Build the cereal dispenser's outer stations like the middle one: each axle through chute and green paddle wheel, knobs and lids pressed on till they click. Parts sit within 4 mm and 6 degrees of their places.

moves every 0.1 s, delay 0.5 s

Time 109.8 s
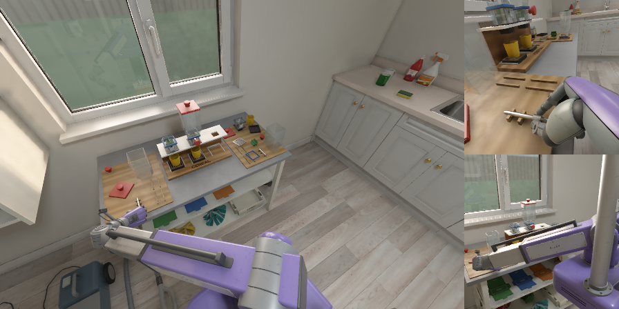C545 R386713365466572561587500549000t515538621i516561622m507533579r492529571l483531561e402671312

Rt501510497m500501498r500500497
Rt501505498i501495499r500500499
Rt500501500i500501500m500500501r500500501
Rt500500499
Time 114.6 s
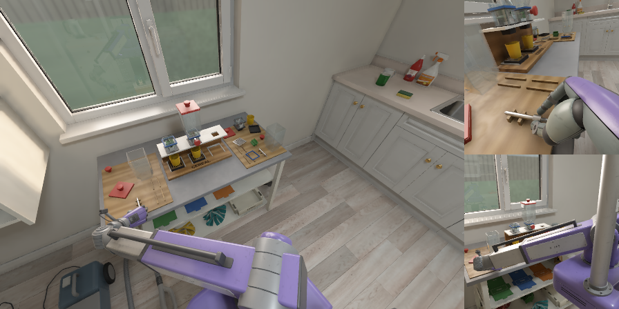C545 R386713365464570561586500551000t515537623i516565623m506536587r491531578l482532570e404671312

Rt501513495m500498496r500499496l501499496
Rm500498496r500499496l501499496
Rm500499496r500499496l501500496
Rm500499496r500499496l501500497
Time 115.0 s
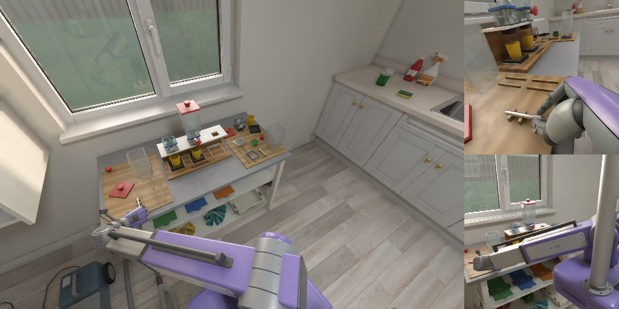C545 R376711367465570562587500550000t516539621i516563622m506535584r492531576l483531567e394669313

Rm500499496r500499496l500500498
Rt501510496i501494499
Rt500503499i500498500m500500501r500500501l500500501
Rt500499500i500501500
Rm500501502
Rt500499500i500501500
Ri500501500
Rt500498499i500503500
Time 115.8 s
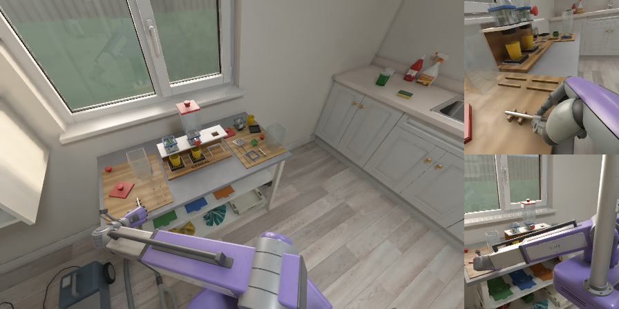C545 R376711367465570562587500550000t515539621i516562622m506533577r492528568l484530559e394669313

Rt500497499
Ri500501500
Rt500496500i500502500m500500502r500501502l500500502
Rt500493501i499504501m500501504r500502505l500500504
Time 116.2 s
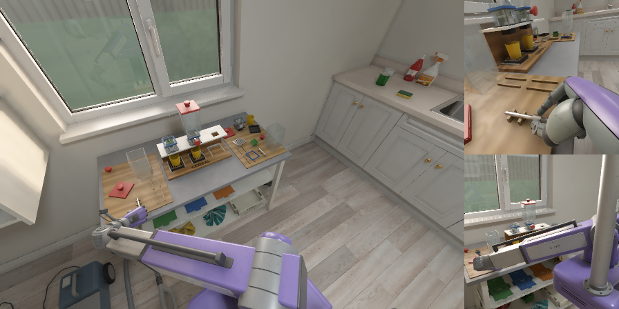C545 R386713365464570561586500551000t515537622i516563622m507534580r492529570l484530560e404671312

Rt500493501m500501505l499501507
Rm500501503r499502504
Rm500501503r499501503l499502506
Rt500498500i500499500l500501503
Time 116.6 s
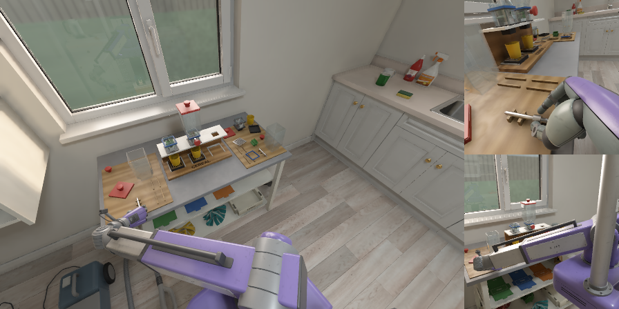C545 R386713365464570561586500551001t515534621i516565622m507534580r492529571l484530560e404671312

Rt500499500m500501502l500501502
R500496500l500501502
R500490500
R499487501500500499500
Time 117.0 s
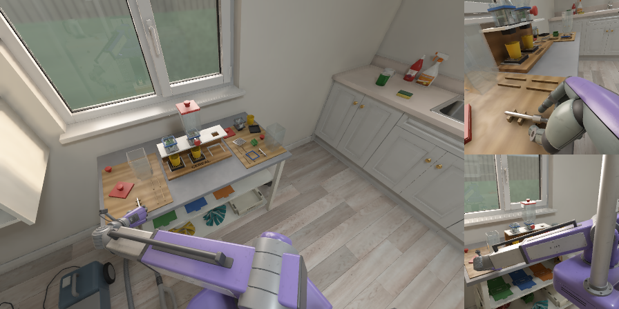C545 R386713365464570561586500551010t515527622i515569623m507535585r491531576l482531567e404671312

R499486501i500501500
R499490501
hold
hold
hold
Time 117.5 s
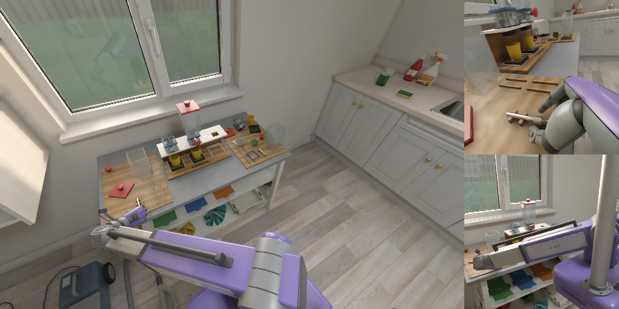C545 R385711365464571561586500551011t515526622i515568623m507536586r491531578l482532570e403669312

R504504500500499501500
R505509499500498501500
R505512500
R502511500
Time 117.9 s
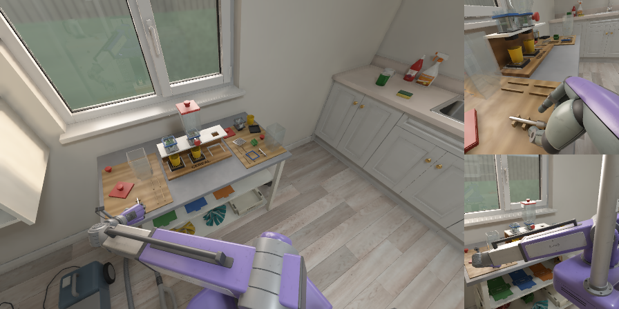C545 R385708366465571561586499551012t515526622i515569623m507536586r491531578l482532570e403667312

hold
R501502500
hold
hold
hold
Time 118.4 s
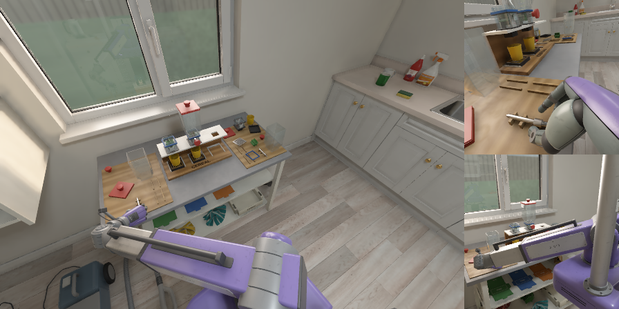C545 R386711365463570561585500552012t515526622i515569623m507536586r491531578l482532570e405669311

Rt500503500i500497500
Rt500505500i500496499
Ri500495499
Rt500504500
Rt500504500i500501500
hold
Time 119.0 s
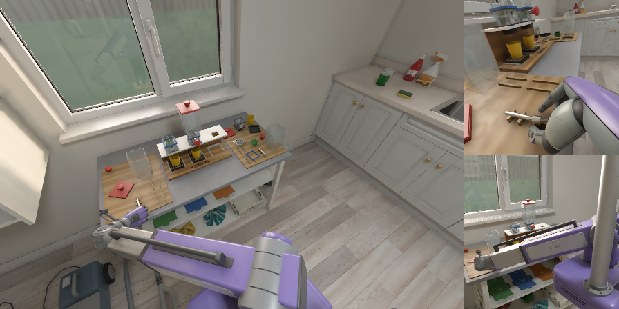C545 R386713366463570561585500552012t515526622i515569623m507536586r491531578l482532570e405671312

Rt500504500i500502501
Rt500504500
hold
Rt500503500i500496499
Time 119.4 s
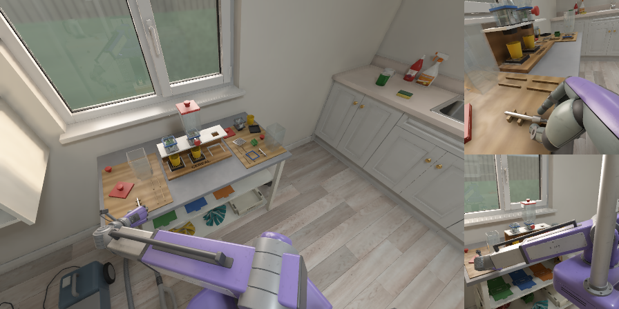C545 R386713366463570561585500552004t515531622i515564622m507536586r491531578l482532570e405671312

Rt500498500i501495499
Ri500497500
Ri500502501
Ri500502501
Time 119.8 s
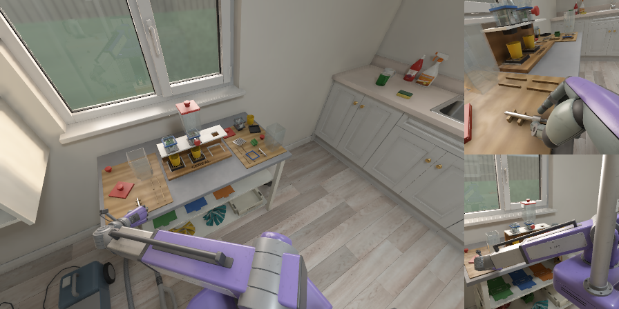C545 R386713366463570561585500552001t515535622i515567623m507536587r491531578l482532570e405671312

Ri500499500
Ri500496499
Ri500495499
hold
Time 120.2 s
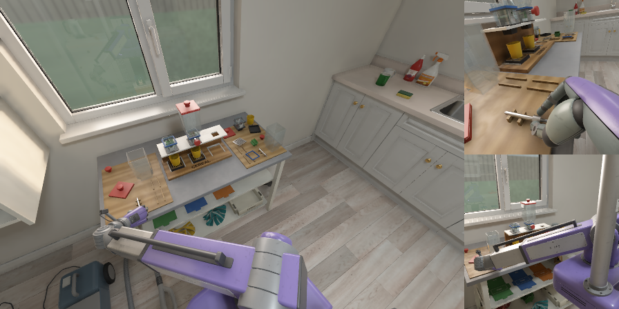C545 R386713366463570561585500552000t515535622i516562622m507536587r491531578l482532570e405671312

Ri500503501
Ri500503501
Ri500502500
Ri500496499
Ri500498500
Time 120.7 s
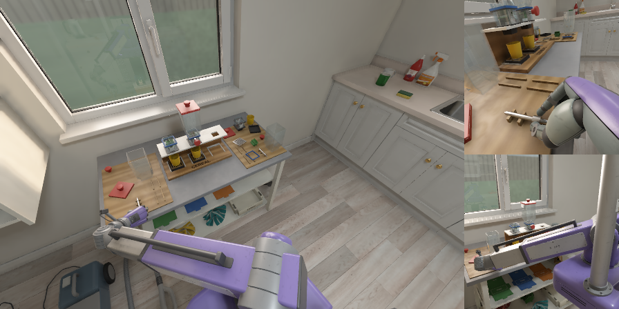C545 R386713366463570561585500552000t515534622i516561622m507536587r491531578l482532570e405671312

Ri500502501
hold
Ri500499500
Ri500496499
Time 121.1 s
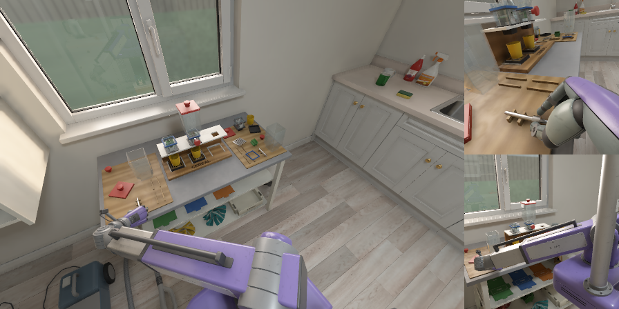C545 R386713366463570561585500552001t515534622i516563622m507536587r491531578l482532570e405671312

Ri500495499
hold
Ri500499500
Rt500505498
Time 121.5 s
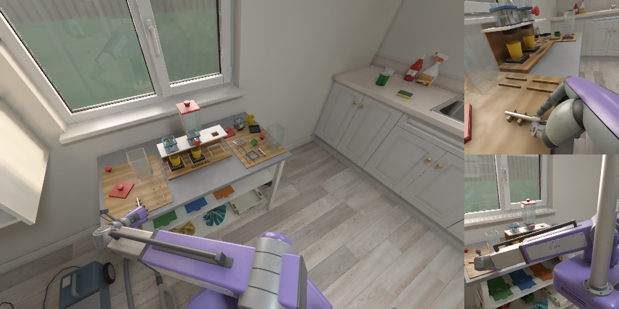C545 R386713366463570561585500552001t515534622i516563622m507536587r491531578l482532570e405671312

Rt501510497i501495499m500498496r501499496l501499497
Rt501507498i501496499l501499496
Rt500507499i501494499m500498496r500499496
Ri501493498m500498496r500499496l501499496
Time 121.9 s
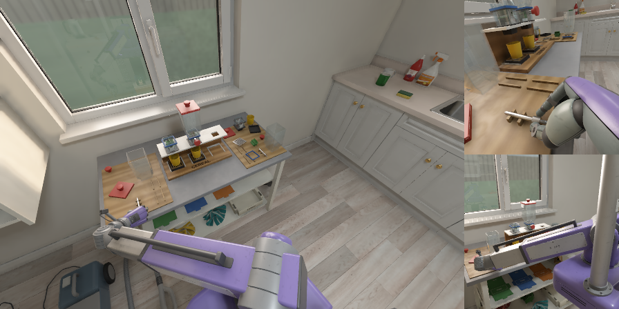C545 R386713366463570561585500552000t515533622i516559622m507536587r491531578l482532570e405671312

Rt500507498m500498496r500499496l501500496
Ri501492498m500499496r500499496l501500496
Rt501508497m500499496r500499496l501500497
Rt501508497m500499496r500499496l501500497
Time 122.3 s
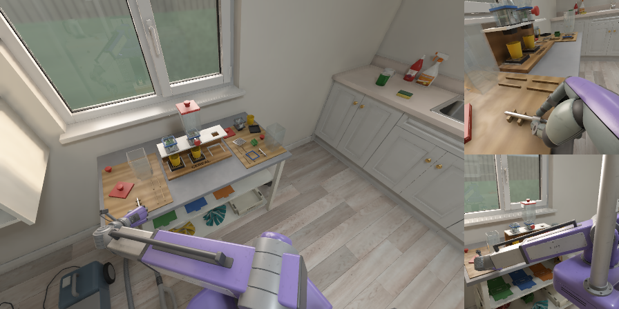C545 R386713366463570561585500552000t515536621i516559622m507534583r492531575l483531566e405671312

Ri501492498m500499496r500499496l501500497
Rt501509497m500499496r500499496
Ri501492498m500500497r500500496l500500498
Rt501510497m500500497
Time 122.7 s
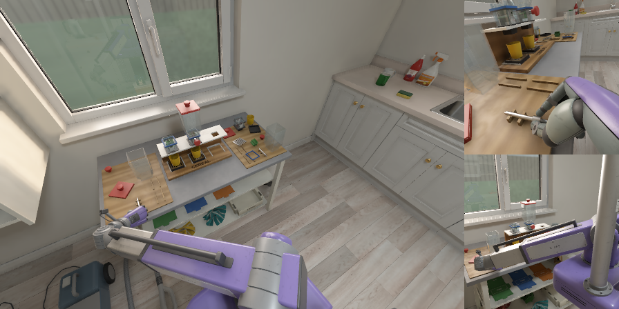C545 R386713366463570561585500552000t515536622i516559622m507533578r492529570l483531561e405671312

Rr500500497
Rm500501498r500500497
Ri501491497m500501498
Rt501512496i501490497
Rt501513495i502488496
Rt501514494i502486496
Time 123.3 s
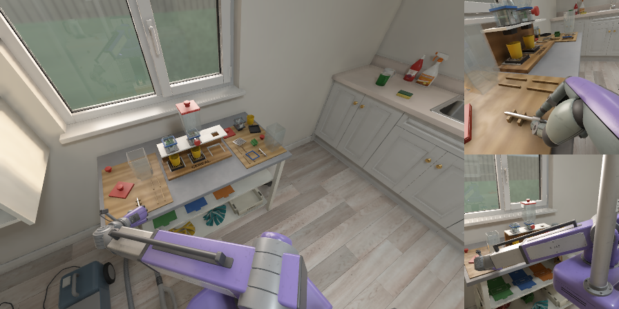C545 R386713366463570561585500552000t515536622i516558622m507532572r492529566l483531557e405671312

hold
hold
Rt501514494
R500501500
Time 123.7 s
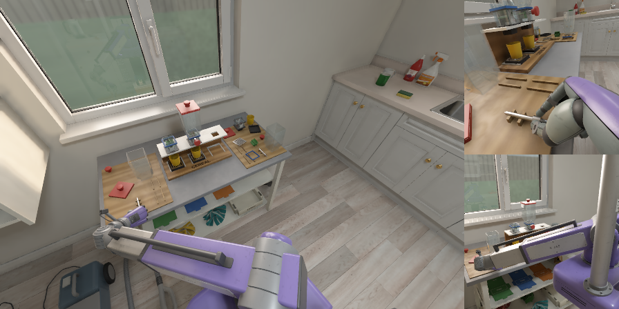C545 R386713366463570561585500552000t515537622i516558621m507533570r492528564l483531557e405671312

R500494500
R500483501
R505471506t501513496i502489496
R513461514499499501500t501513497m500500501r500501499
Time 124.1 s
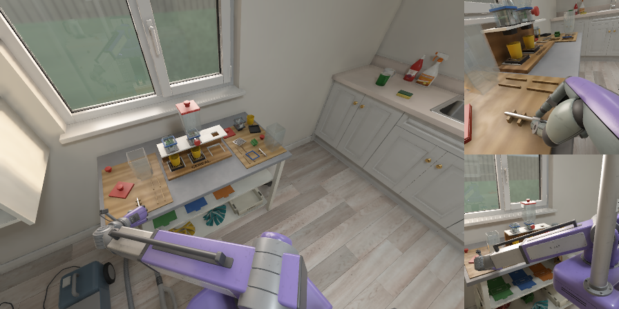C545 R386713366463570561585500552000t515537622i517557621m507533570r492528564l483531557e405671312

R523458522t501514496i502490496l501500501
R524465523500499502500t501514495i502488496
R515481514m500500499
hold
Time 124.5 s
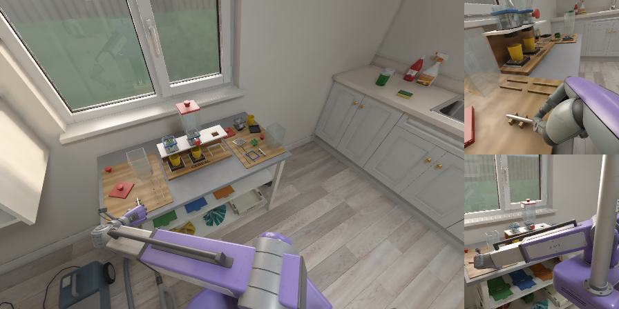C545 R386709366463571561585500552000t516542620i517552620m507533570r492528564l483531557e405669312

R501499500t501515494i502486495r499500498
Rt501510497i501492497m500499498r499499497l500500498
R501499500t500504499i500498499m500499499r499500498l500500499
R497506496t500501499i500501500m500500501r500500501l500500502
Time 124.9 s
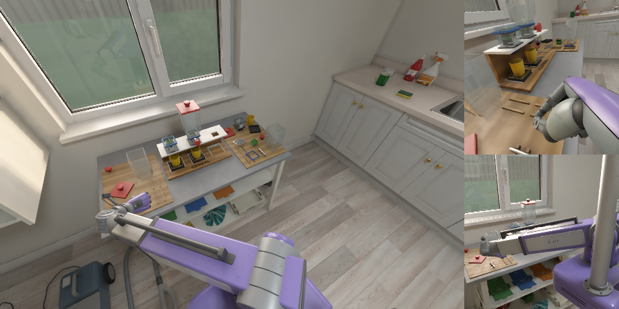C545 R394695374461571559585502553000t515544621i517553620m507533571r493529564l483531557e414655318

R491514491t500491500i499508501m500500506r500500503l500500505
R487522486500501499500t500484500i499514502m500502510r500501508l500501509
R486524484t500483500i499514502m500503513r499503512l500501509
R487522485t500489500i499509501
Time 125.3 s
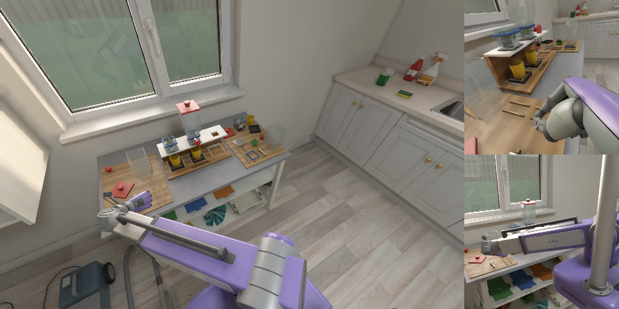C545 R394695374461570560585502553000t515543622i517554620m507533570r492528563l483531555e414655318

R490518489i499504501m500501506
R494512493500500499500m500501503r500501503l500501505
R497505496
Rr500500501
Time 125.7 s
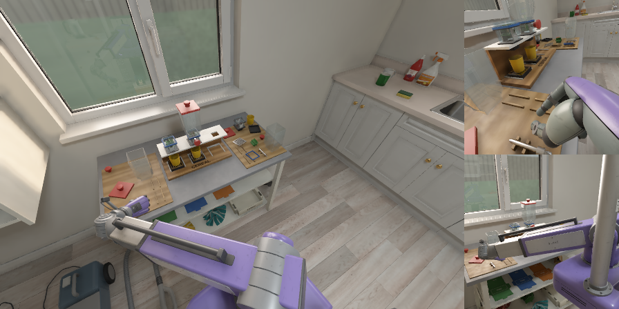C545 R389702369462570560585501552005t515530622i516566622m507534580r492530571l482531563e408661314

R501499500
Ri500499500l500500501
R501501501t500501500
R501507500i500499500
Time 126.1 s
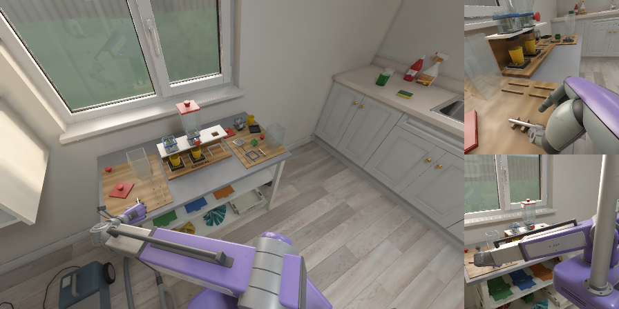C545 R386707366463571561585500552013t515525622i515570623m507536586r491532578l482532568e405666312

R501512500500501501500
R501513500
R501510500
R501505500
hold
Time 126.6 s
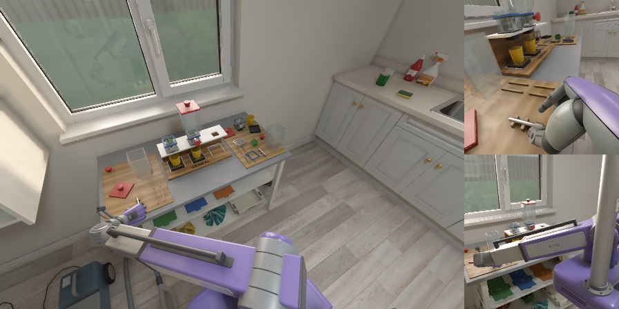C545 R386708366463571560585500552013t515526622i515570623m507536586r491532579l482532570e405666312

hold
Rt500501500i500495499
Rt500504500i501493499
Ri501495499
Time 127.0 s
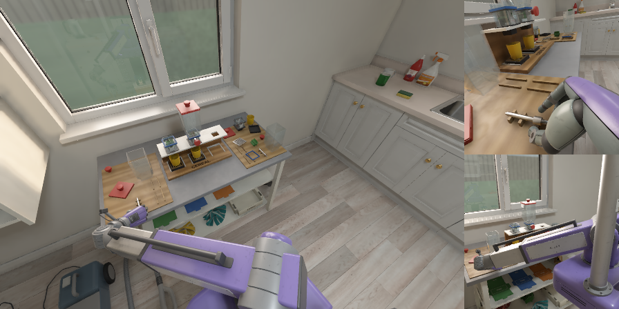C545 R386713366463570561586500552012t515526622i515569623m507536586r491532579l482532570e404670312

Rt500504500i500499500
Rt500504500i500502500
hold
Rt500504500i500501500
Rt500504500i500501500
